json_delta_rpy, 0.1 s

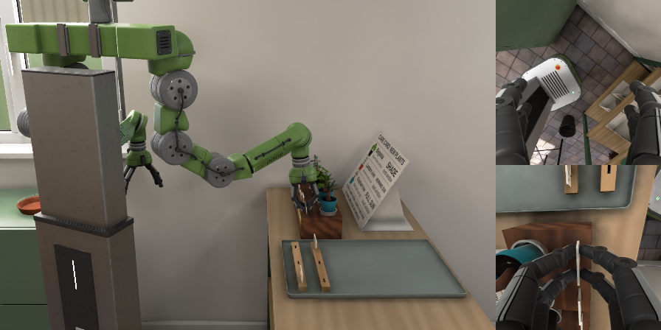R 436 -480 114, 5 -11 -99, -42 90 -12, 0, tips 19 -8 147, 18 8 147, -18 8 147, -18 -8 147. L 340 150 117, 0 0 -100, 87 -49 0, 126, tips 18 74 147, 18 -74 147, -18 -74 147, -18 74 147. Base. Camera -1125 -1023 797, 85 42 -31, 44 -90 -1

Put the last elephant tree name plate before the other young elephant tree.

{"right": {"position": {"x": -0.3, "y": 0.1, "z": 0.5}, "grip": 0.03, "index": {"index_x": 0.0, "index_y": 1.2, "index_z": 0.2}, "middle": {"middle_x": 0.0, "middle_y": 1.2, "middle_z": 0.2}, "ring": {"ring_x": 0.0, "ring_y": -1.9, "ring_z": 0.0}}}
